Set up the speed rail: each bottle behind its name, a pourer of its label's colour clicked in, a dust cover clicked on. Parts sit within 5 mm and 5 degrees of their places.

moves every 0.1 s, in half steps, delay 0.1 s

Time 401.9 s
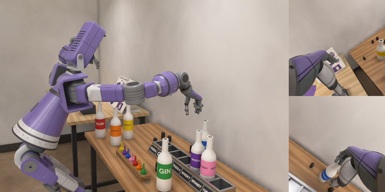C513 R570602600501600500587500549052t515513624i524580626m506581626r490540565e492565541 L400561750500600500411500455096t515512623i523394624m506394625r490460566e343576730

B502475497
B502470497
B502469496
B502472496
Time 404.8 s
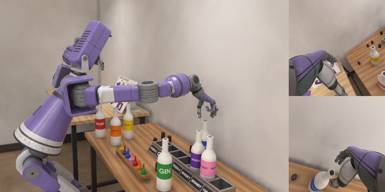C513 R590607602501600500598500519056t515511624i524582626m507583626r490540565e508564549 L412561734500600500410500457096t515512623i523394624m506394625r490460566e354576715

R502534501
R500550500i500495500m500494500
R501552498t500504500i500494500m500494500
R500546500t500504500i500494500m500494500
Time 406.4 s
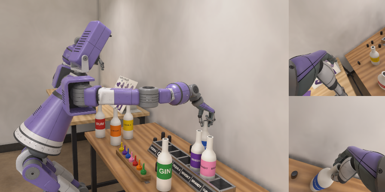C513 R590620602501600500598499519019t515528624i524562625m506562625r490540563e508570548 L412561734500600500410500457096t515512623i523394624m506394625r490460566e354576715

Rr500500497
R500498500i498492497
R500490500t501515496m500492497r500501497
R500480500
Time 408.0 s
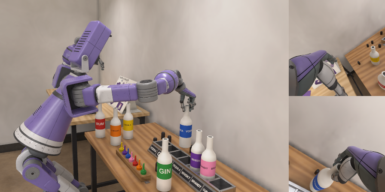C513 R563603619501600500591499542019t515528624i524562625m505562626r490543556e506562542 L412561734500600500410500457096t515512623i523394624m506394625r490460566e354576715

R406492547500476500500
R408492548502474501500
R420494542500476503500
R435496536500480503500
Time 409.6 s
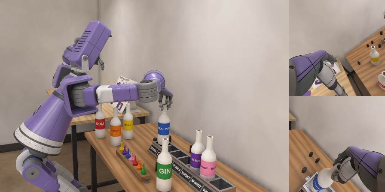C513 R534607634500600500576500565019t515528624i524562625m505562626r490543556e507562543 L412561734500600500410500457096t515512623i523394624m506394625r490460566e354576715

R500510500
hold
hold
R500514500
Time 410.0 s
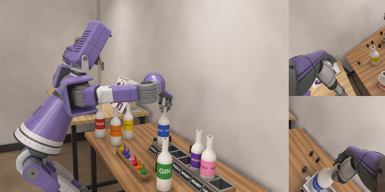C513 R534609635500600500576500565019t515528624i524562625m505562626r490543556e507563543 L412561734500600500410500457096t515512623i523394624m506394625r490460566e354576715

R500532500
R500540500
R498538499
R498530499
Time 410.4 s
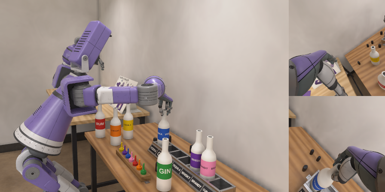C513 R534617634500600500576500565019t515528624i524562625m505562626r490543556e507567543 L412561734500600500410500457096t515512623i523394624m506394625r490460566e354576715

R500520500
R500508500
hold
hold
hold
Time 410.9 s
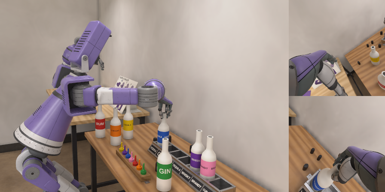C513 R534619634500600500576500565020t515527624i524562625m506562626r490543556e507568543 L412561734500600500410500457096t515512623i523394624m506394625r490460566e354576715

R500502500t501510497i499495498m500495498
Rt500501500i500500501m500499500
R500500500t500499500i500501500m500501500
Rt500499500i500502500m500502500
Rt500499500i500502500m500503500
Rt500498500i500503500m500503500
R500490500t500492500i500509500m500510500r500499504
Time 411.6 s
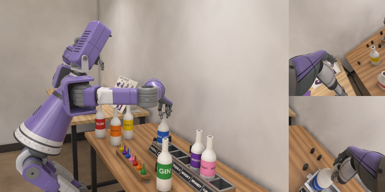C513 R534619634500600500576500565026t515524625i524565626m506565626r490543556e507568543 L412561734500600500410500457096t515512623i523394624m506394625r490460566e354576715

R500476500t500486499i500514499m500514499r500498506e498480499
R500464500t500483499i499515500m500515500r500497507
R499460502500498500500t500492500r500499505
R486466505t500499500m501504500r500500504
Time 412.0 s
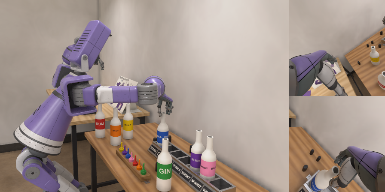C513 R534614634500600500576500565055t515509624i524580625m506580626r490540563e507565543 L412561734500600500410500457096t515512623i523394624m506394625r490460566e354576714

R470470512500496500500
R451480521500492500500
R439488527500490500500
R419492533500490500500t500501500
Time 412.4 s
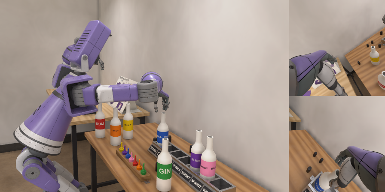C513 R525608638501600500572499569056t515510624i523582626m507582625r490540566e507562545 L412561734500600500410500457096t515512623i523394624m506394625r490460566e354576714

R404492537500490500500
R397494539500488500500
R395494538500488500500
R395498538499490502500e499482560 Le502500501
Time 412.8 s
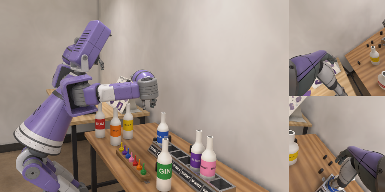C513 R507607645501600500567499574056t515511624i523582626m507582625r490540566e507561551 L412561734500600500410500457096t515512623i523394624m506394625r490460566e354576714

R394500537499492502500e496478568
R395502535499492502500
R394498537502490501500
R395502535502490501500
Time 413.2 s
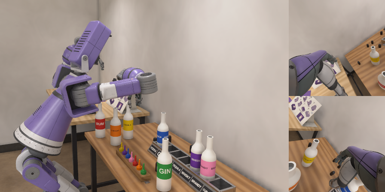C513 R485607653501600500563500578056t515511624i523582626m507582625r490540566e507557565 L412561734500600500410500457096t515512623i523394624m506394625r490460566e354576715

R399502533500492500500
R407504529500492500500
R423502524500492500500
R444502517
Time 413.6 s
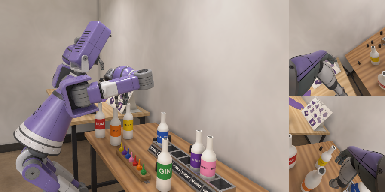C513 R464608659501600500558499582056t515511624i523582626m507582625r490540566e503555582 L412561734500600500410500457096t515512623i523394624m506394625r490460566e354576715

R460500512500496500500
R480500507
hold
hold
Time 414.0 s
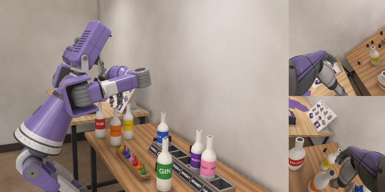C513 R457608662501600500556499583056t515511624i523582626m507582625r490540566e499554590 L412561734500600500410500457096t515512623i523394624m506394625r490460566e354576715

hold
R500516500t500505500i500495500m500495500
R500534500
R500548500t500505500i500495500m500495500
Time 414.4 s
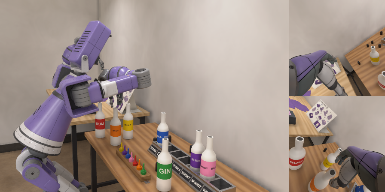C513 R457610662501600500556499583051t515513624i523580626m507579625r490540566e500555590 L412561734500600500410500457096t515512623i523394624m506394625r490460566e354576715

R501552498t500504500i500494500m500495500
R500542500t500504500i500494500m500495500
R500530500t500504500i500494500m500495500
R500516500t500504500i500494500m500495500
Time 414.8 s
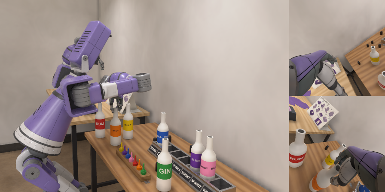C513 R457619661501600500556499583039t515519624i523572626m506573625r490540566e500560591 L412561734500600500410500457096t515512623i523394624m506394625r490460566e354576715

Rt500504500i500494500m500495500
Rt500504500i500494500m500495500
Rt500504500i500494500m500495500
Rt500504500i500494500m500495500
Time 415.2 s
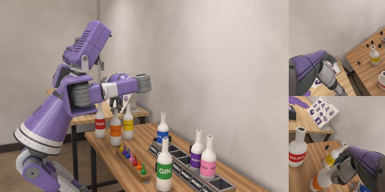C513 R457620661501600500556499583026t515524624i524565626m506566625r490540566e500562591 L412561734500600500410500457096t515512623i523394624m506394625r490460566e354576715

Rt500504500i500498499m500495499
Rt500499500m500494500
Rt500499500m500497500
Rt501508499i499494499m500498499
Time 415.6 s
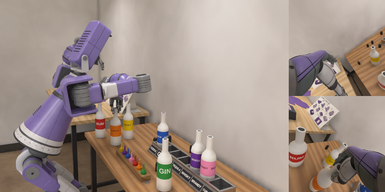C513 R457620661501600500556499583024t515523624i524563625m507561626r490540566e500562591 L412561734500600500410500457096t515512623i523394624m506394625r490460566e354576715

Rt501516496i499491498m499496497r500500497
Rt501515497i499493499
Rt501515496i499491497m500495497r500500497
R500498500t502513497m500495498r500500497
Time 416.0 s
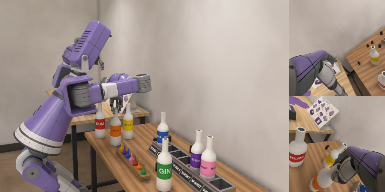C513 R457620661501600500556499583020t515526624i524563626m506561625r490541563e500562591 L412561734500600500410500457096t515512623i523394624m506394625r490460566e354576715

R500490500
R500480500r500500497
R500470500t502515496i498491497r500501497
R501468498t502517495i498490497m500495498
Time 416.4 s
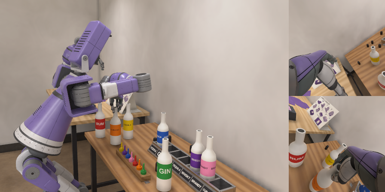C513 R457618661501600500556499583020t515526624i524562625m506561625r490541560e500561591 L412561734500600500410500457096t515512623i523394624m506394625r490460566e354576715

R510466490500502500500t502519495i498489497m500494498r500501498
R523470480500506500500t502520494i498488496m500493497r500501498
R537478465499510502500
R550482455499514502500i497487496r500501499
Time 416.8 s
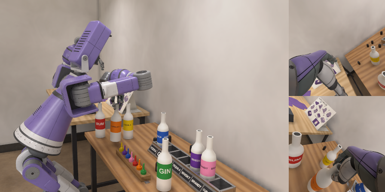C513 R460612659501600500558499582019t515527624i524562626m506561625r490542557e501557588 L412561734500600500410500457096t515512623i523394624m506394625r490460566e354576715

R565482442500518500500
R575480432500520500500
R580478425500522500500
R578478424500522500500e506488396
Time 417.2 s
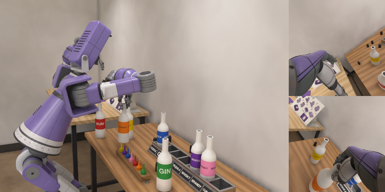C513 R474609646500600500568500573020t514527624i523562626m506561625r490543556e506556572 L412561734500600500410500457096t515512623i523394624m506394625r490460566e354576715

R578478424498522499500
R576480424498520499500
R575482422500520500500
R569484420500520500500
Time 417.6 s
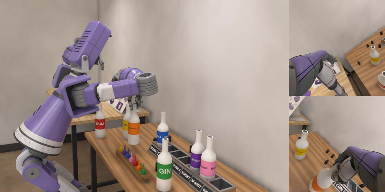C513 R493604628500600500580499560020t514527624i523562626m506561625r490543556e506556543 L412561734500600500410500457096t515512623i523394624m506394625r490460566e354576715

R567486416498520499500
R564486413498520499500
R564488410500520500500e459508403
R562490409500518500500
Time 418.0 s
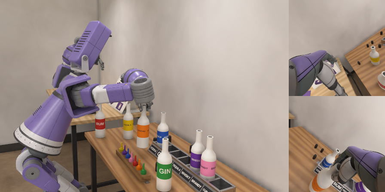C513 R505602612501600500587499550020t514527624i523562626m506561625r490543556e501558528 L412561734500600500410500457096t515512623i523394624m506394625r490460566e354576715

R561492408500518500500
R559492409498518499500
R559490409497520500500t503519495i498486495m500494498
R560490412499520502500
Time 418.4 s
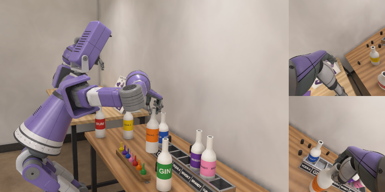C513 R519601590500600500593500536020t514527624i523562626m506561625r490543556e489563506 L412561734500600500410500457096t515512623i523394624m506394625r490460566e354576715

R561490408500518500500
R559492409498518499500
R559492409498518499500
R561490408500520500500
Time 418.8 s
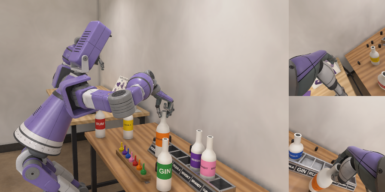C513 R531599573500600500597500525020t515527624i524562626m506561625r490543556e481566498 L412561734500600500410500457096t515512623i523394624m506394625r490460566e354576715

R561490408500520500500
R559490409498518499500
R562490409498518499500
R561490411500518500500
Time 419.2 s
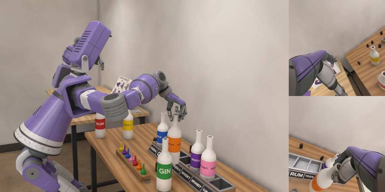C513 R545598551500600500600500510020t515527624i524562626m506561625r490543556e474568493 L412561734500600500410500457096t515512623i523394624m506394625r490460566e354576715

R558492411500520500500
R559490409500520497500
R559490409500518497500
R561492411498518499500
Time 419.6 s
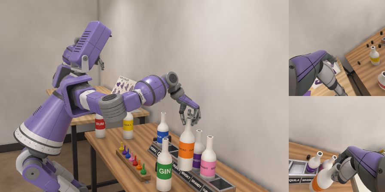C513 R556596535500600500600500498020t515527624i524562626m506561625r490543556e473569492 L412561734500600500410500457096t515512623i523394624m506394625r490460566e354576715

R565496422498520499500e522490517
R572498436498520499500e533484526 Le497498500
R579506457498520499500e545484540
R584512476498522499500e557486551
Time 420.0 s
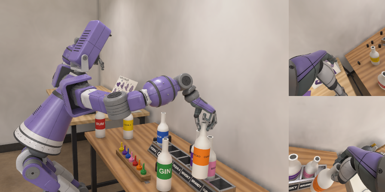C513 R571596519500600500599500484020t515527624i523562626m506561625r490543556e477567495 L412561734500600500410500457096t515512623i523394624m506394625r490460566e354576714

R580516494498520499500e559488558
R569516505500516497500e553490556
R554514511500512497500
R540508513500510497500
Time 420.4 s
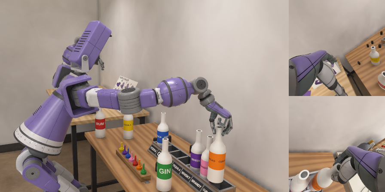C513 R586600517500600500596500471020t515527624i524562626m506561625r490543556e489565506 L412561734500600500410500457096t515512623i523394624m506394625r490460566e354576715

R521504509
hold
hold
hold
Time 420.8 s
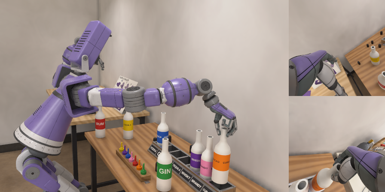C513 R590602518500600500595499468020t515527624i524562626m506561625r490543556e493564512 L412561734500600500410500457096t515512623i523394624m506394625r490460566e354576714

R500496503
hold
R502498501
R503500500
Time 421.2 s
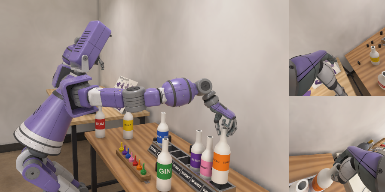C513 R590602518501600500595499468020t515527624i523562626m506561625r490543556e493564512 L412561734500600500410500457096t515512623i523394624m506394625r490460566e354576714

R503506500t503519494i498486494m500495498
R504510501
R504516501
R504520501
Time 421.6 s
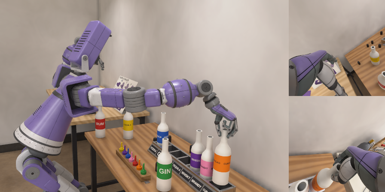C513 R591603518501600500595499468020t515527624i524562625m506561625r490543556e494565512 L412561734500600500410500457096t515512623i523394624m506394625r490460566e354576714

R503520500
R500518500
R500512500
R500504500
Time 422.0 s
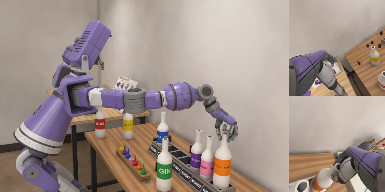C513 R592608518501600500595499468020t515527624i524562625m506561625r490543556e494566513 L412561734500600500410500457096t515512623i523394624m506394625r490460566e354576714

hold
hold
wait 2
R498514499
R498532499
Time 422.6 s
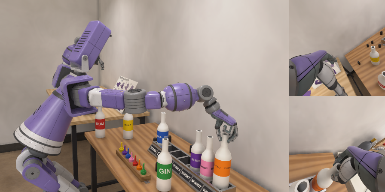C513 R592609518501600500595499468019t515527624i524562625m506561625r490543556e494567513 L412561734500600500410500457096t515512623i523394624m506394625r490460566e354576714

R500542500
R499536502
R499530502
R500520500
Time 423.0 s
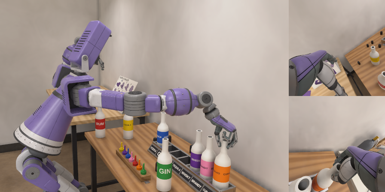C513 R592616518500600500595499468020t515527624i524562625m506561625r490543556e494569512 L412561734500600500410500457096t515512623i523394624m506394625r490460566e354576714

R500510500
hold
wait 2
E498502
E484512
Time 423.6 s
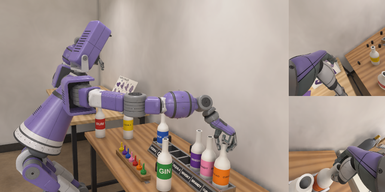C513 R592619518501600500595499468019t515526624i524562625m506561625r490543556e494570512 L412561734500600500410500457096t515512623i523394624m506394625r490460566e354576714

E464528
E451539
E456535
Ri497485495m500496499
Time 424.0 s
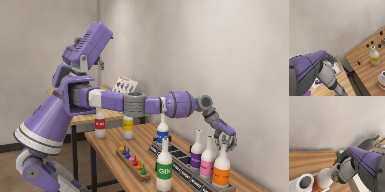C513 R592619518501600500595499468019t515526624i524562625m506561625r490543556e494570512 L412561734500600500410500457096t515512623i523394624m506394625r490460566e354576714

hold
hold
hold
hold
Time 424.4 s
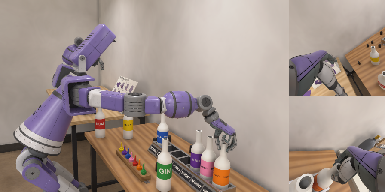C513 R592619518501600500595499468020t515527624i523562625m506561625r490543556e494570512 L412561734500600500410500457096t515512623i523394624m506394625r490460566e354576714

hold
Rt504518495i498486495
Rt502509498i499493498m500498499
Rt500499500i499500500m500501500
Ri500501500
Rt500499500i500502500m500502500
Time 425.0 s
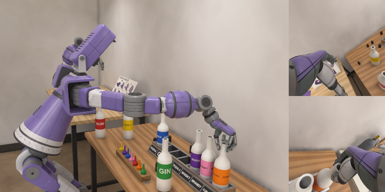C513 R592619518501600500595499468022t515524624i523563626m506561625r490543556e494570512 L412561734500600500410500457096t515512623i523394624m506394625r490460566e354576714

Rt500499500i500502500m500503500
R500498500t500498500i500503500m500504500
R500488500t500492500i500510500m500511500r500498504
R500476500t501486499i500514500m500515500r500499505
R502466501t501485499i500513500m500513500r500499505
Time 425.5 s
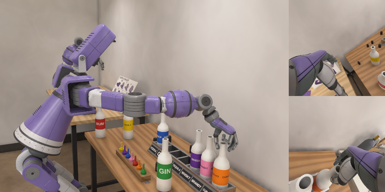C513 R592617518501600500595499468042t515516624i523573626m507573625r490541559e494569512 L412561734500600500410500457096t515512623i523394624m506394625r490460566e354576714

R499462502t500494500r500499506
R494462508499496502500t500502501
R489466514499490502500
R482470524500482500500
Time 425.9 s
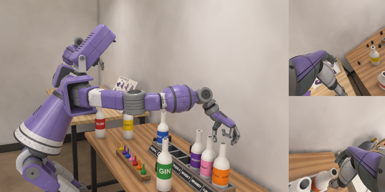C513 R590609520500600499596500471053t515512625i523580626m507580625r490540565e493567511 L412561734500600500410500457096t515512623i523394624m506394625r490460566e354576714

R473476533500476500500t500502500r500500501
R463480544502470501500
R459480553502466501500
R455482556500464500500
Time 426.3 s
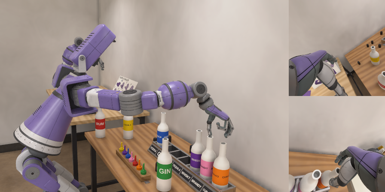C513 R583604528500600500600500491052t515513625i523580626m507580625r490540566e489567506 L412561734500600500410500457096t515512623i523394624m506394625r490460566e354576714

R453488555500464500500
R453496557501462503500
R452500559501462503500
R453500560501464503500
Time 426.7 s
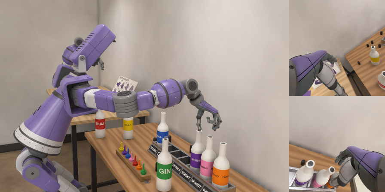C513 R575603539500600499599500515052t515513625i523580626m507580625r490540566e485567502 L412561734500600500410500457096t515512623i523394624m506394625r490460566e354576714

R454500558502464501500
R460500552502468501500
R467500542502474501500e495494496 Le499500502
R476500531502480501500
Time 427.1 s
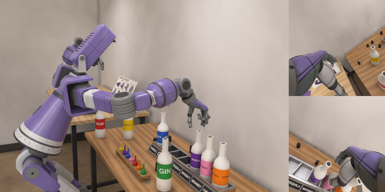C513 R566603550500600500592500538052t515513625i523580626m507580625r490540566e483568500 L412561734500600500410500457096t515512623i523394624m506394625r490460566e354576714

R484498523500486500500
R491500514499492502500
R497500505
hold
